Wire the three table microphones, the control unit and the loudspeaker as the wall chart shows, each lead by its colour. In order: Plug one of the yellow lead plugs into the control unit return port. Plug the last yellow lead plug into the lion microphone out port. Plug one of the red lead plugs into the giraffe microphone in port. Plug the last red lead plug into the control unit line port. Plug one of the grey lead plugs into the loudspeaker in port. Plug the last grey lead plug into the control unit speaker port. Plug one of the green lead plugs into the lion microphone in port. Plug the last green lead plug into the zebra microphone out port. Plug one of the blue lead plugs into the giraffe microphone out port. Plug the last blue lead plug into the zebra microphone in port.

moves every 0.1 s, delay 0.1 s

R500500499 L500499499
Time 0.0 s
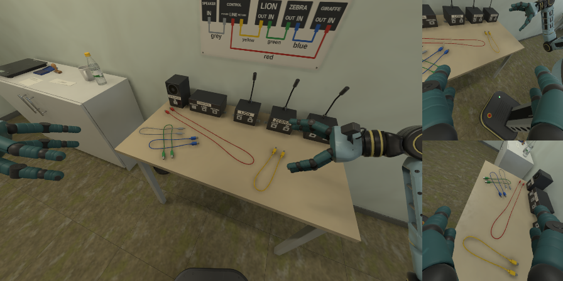C546 R559581327421547539520460589112t519434631i519566631m481566631r481434631e607603246 L429558303582549530548470418112t519566631i519434631m481434631r481566631e379551213 E501546

B503501501
B509503504
B519507508
B529511513
B538515517
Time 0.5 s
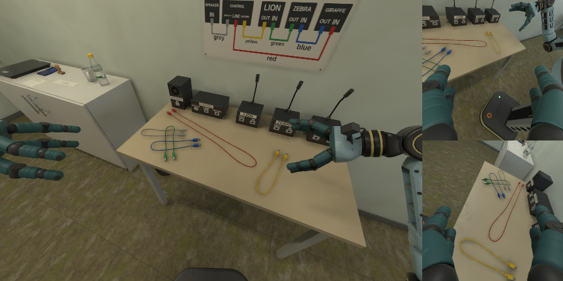C546 R559580327421547539520460589112t519434631i519566631m481566631r481434631e607604246 L428558304582549530548470418112t519566631i519434631m481434631r481566631e379551214 E501546

B546518521
B552521524
B558523526
B562525528
B565526529
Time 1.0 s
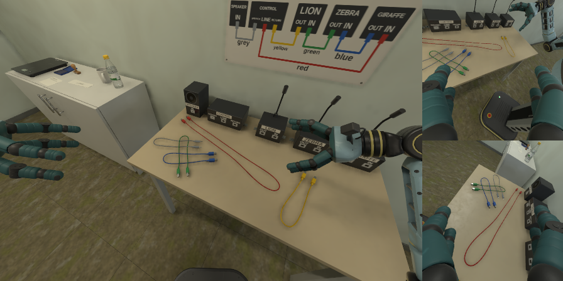C546 R559581327421547539520460589112t519434631i519566631m481566631r481434631e608604243 L428558304582549530548470418112t519566631i519434631m481434631r481566631e380551212 E501546

B566527530
R500499499 B566526530
L500500498 B565526529
B561524527
B557522525
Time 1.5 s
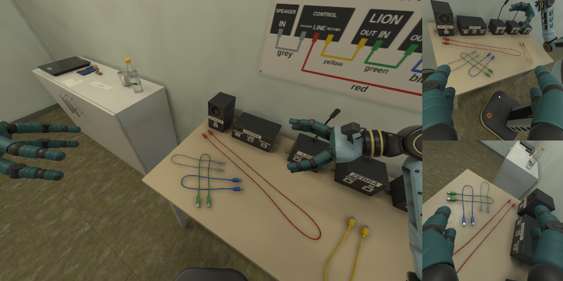C546 R559581326421547539520460589112t519434631i519566631m481566631r481434631e609603242 L429558303582549530548470418112t519566631i519434631m481434631r481566631e380551211 E501546

B550520523
B543517520
B535514515
B526510511
B516506507
